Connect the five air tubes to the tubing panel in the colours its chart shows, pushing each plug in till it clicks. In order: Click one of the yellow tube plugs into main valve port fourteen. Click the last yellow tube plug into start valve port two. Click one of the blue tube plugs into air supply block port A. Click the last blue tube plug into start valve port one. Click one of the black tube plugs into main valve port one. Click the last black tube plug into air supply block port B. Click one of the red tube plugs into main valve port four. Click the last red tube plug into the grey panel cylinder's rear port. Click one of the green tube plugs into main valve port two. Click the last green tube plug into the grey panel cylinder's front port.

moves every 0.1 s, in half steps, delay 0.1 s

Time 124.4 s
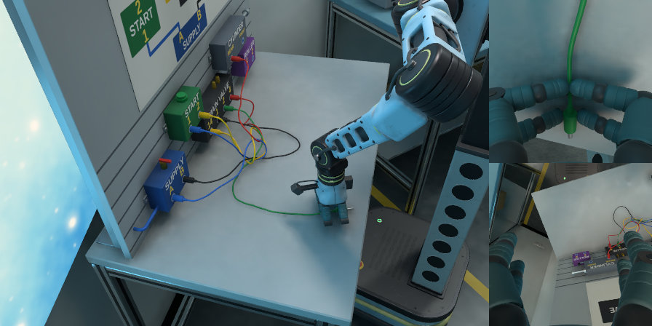C543 R575558542500600500447500415112t519434631i519566631m481566631r481434631e633541574 L537712421505600500492500600000t518506607i519491607m481486609r481514608e565597385

Lt500489490i500518484m500520482r500480482
Lt500485485i500522475m500525473r500475473
L502506499i500521477m500524475r500476475
L502502499t500487488i500520479r500477476
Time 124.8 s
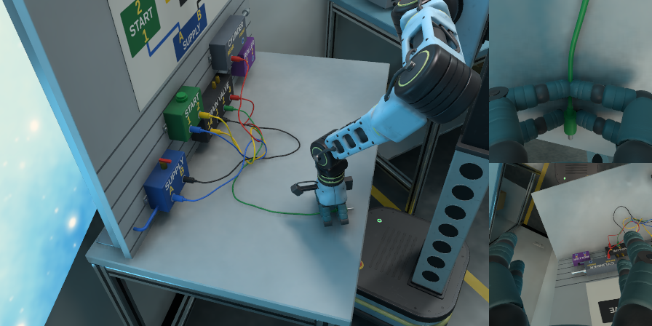C543 R575558542500600500447500415112t519434631i519566631m481566631r481434631e633541574 L537713421505600500492500600000t518504605i519495605m481488607r481512606e564597385

hold
hold
L502500499
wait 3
Lm500523476
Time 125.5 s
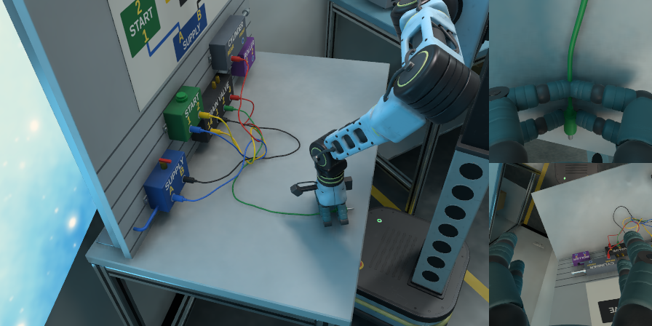C543 R575558542500600500447500415112t519434631i519566631m481566631r481434631e633541574 L537713421506600501492500600000t518504605i519495605m481488607r481511606e564597385

L501492502
L501478507e518496496
L496456521500506500500e525490496
L486434544500516500500e520490497
L478418570500532500500
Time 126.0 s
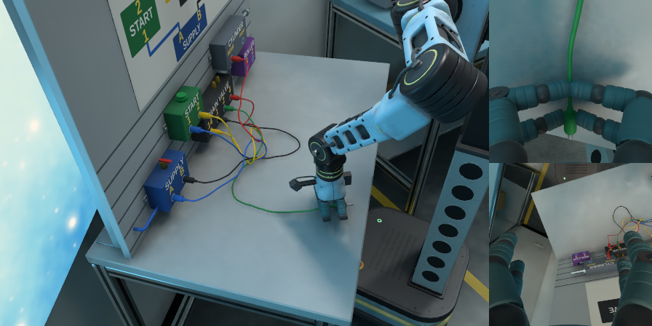C543 R575558541501600500447500415112t519434631i519566631m481566631r481434631e633541574 L536708422506600500494500600000t518504605i519495605m481488607r481511606e567597384

L469410597500556500500
L464410617500580500500
L460414630500604500500
L459420636502618499500
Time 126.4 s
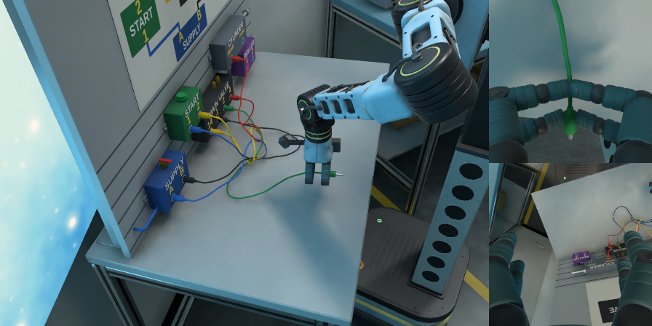C543 R575558542500600500447500415112t519434631i519566631m481566631r481434631e633541574 L531693439505600498529500596000t518504605i519495605m481488607r481511606e564597385

L463424641502626499500
L463430645502628499500
L466434648502630499500
L468440651502630499500e373542607
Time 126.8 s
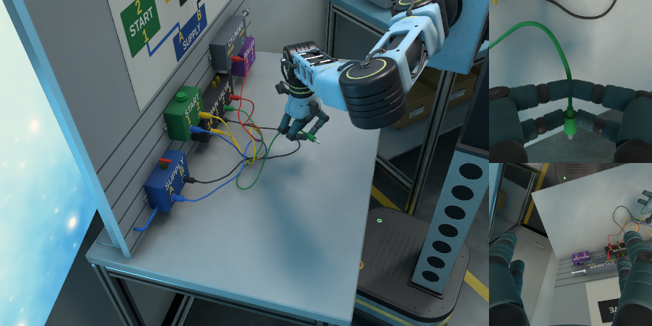C543 R575558542500600500447500415112t519434631i519566631m481566631r481434631e633541574 L523680463503600495586500550000t518504605i519495605m481488607r481511606e544604393

L471444652502628499500e383526624
L474450652501628502500e398514635
L477456652501628502500e415510642
L484464655503628500500e433510646
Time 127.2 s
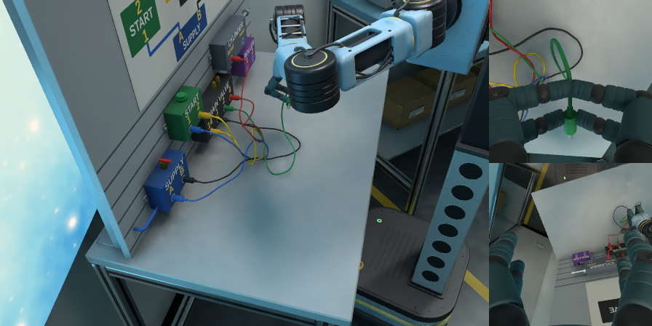C543 R575558542501600500447500415112t519434631i519566631m481566631r481434631e633541574 L517671489499600494597499475000t518505605i519495605m481488607r481511606e523610413

L488470657503628500500e449504643
L489478658503628500500e465500647
L489484658503628500500e479496646
L489492658503624500500e493496645
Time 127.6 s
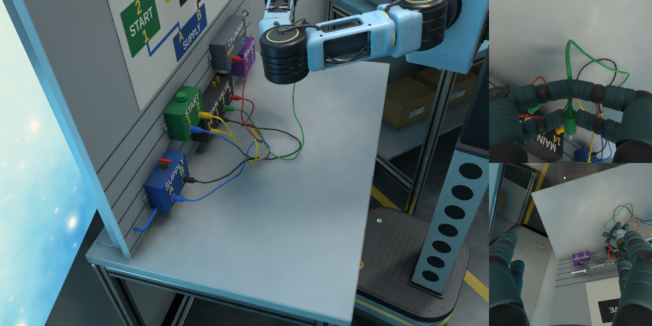C543 R575558542500600500447500415112t519434631i519566631m481566631r481434631e633541574 L514666516496600496551499414000t518504605i519495605m481488607r481511606e512611439

L487500659503614500500e508500643
L483508650503598500500e520500639
L476514635504576499500
L470518607506552501500
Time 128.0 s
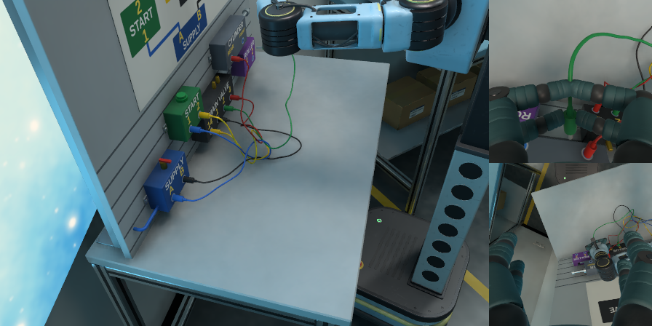C543 R575558542500600500447500415112t519434631i519566631m481566631r481434631e633541574 L511666544495600499487498401000t518504605i519495605m481488607r481511606e513611465

L467520571504528502500
L470518539
hold
L490506503
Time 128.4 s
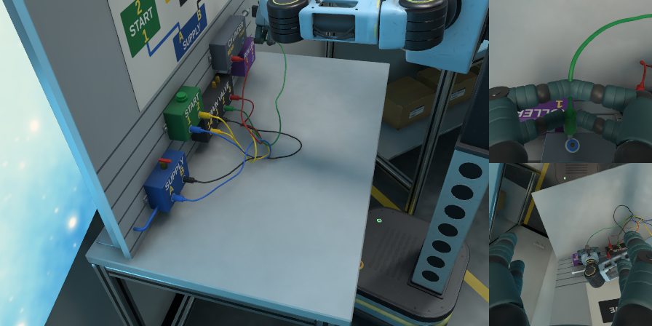C543 R575558542500600500447500415112t519434631i519566631m481566631r481434631e633541574 L506669557495600500469499405000t518505605i519495605m481488607r481511606e518611480

hold
hold
hold
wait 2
L502498496
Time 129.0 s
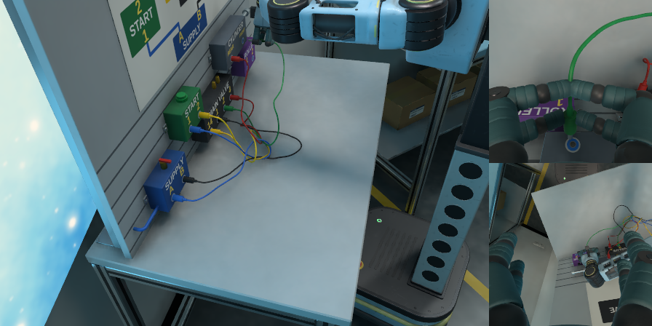C543 R575558542500600500447500415112t519434631i519566631m481566631r481434631e633541574 L505670557495600501470500405000t518505605i519495605m481488607r481511606e518612480

hold
L502498496
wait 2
L496502495501502502500
L491504495501504502500
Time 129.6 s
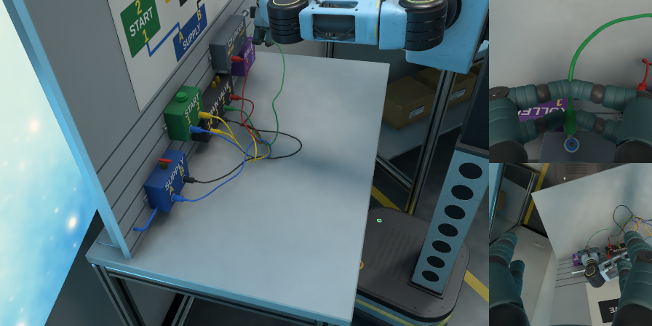C543 R575558542500600500447500415112t519434631i519566631m481566631r481434631e633541574 L505670557495600501470500405000t518505605i519495605m481488607r481511606e518612480

L486504498
L483500501
L484498505
L484498505
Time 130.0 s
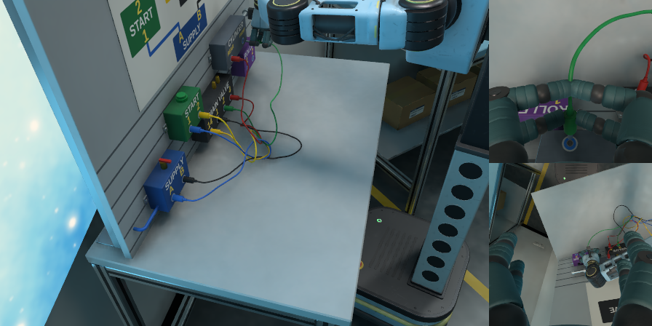C543 R575558542500600500447500415112t519434631i519566631m481566631r481434631e633541574 L503670557494600502468500405000t518505605i519495605m481488607r481511606e518612480

L482498506501500502500t500486487
L479498506
L475498507
L472500507
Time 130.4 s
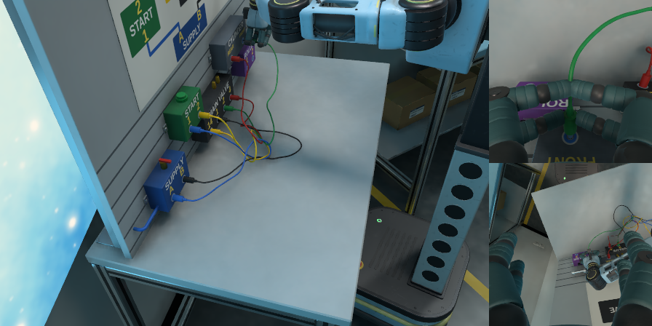C543 R575558542500600500447500415112t519434631i519566631m481566631r481434631e633541574 L499670558494600502468500405000t519505606i519495605m481488607r481511606e519612482

L472500507
L472500507
L472500507
L472502507
